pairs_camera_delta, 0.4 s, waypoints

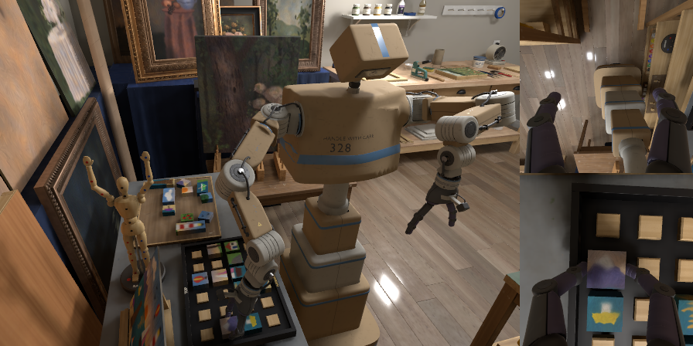R -86 442 961, -38 84 38, -25 -49 83, 46, tips 0 -31 146, 0 31 147. L 509 159 986, -2 86 51, -97 11 -23, 126, tips 0 75 146, 0 -74 147. Base. Camera 1648, 2 -86 -50

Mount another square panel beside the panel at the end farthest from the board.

R: position x=+0 y=+4 z=+2 rotation rx=-0.1 ry=+0.0 rz=-0.1 grip=-15 thumb thumb_x=+0 thumb_y=+10 thumb_z=-2 index index_x=+0 index_y=-14 index_z=-3 | L: position x=+0 y=+0 z=+0 | base forward=+0 left=+0 turn_left=+0.0
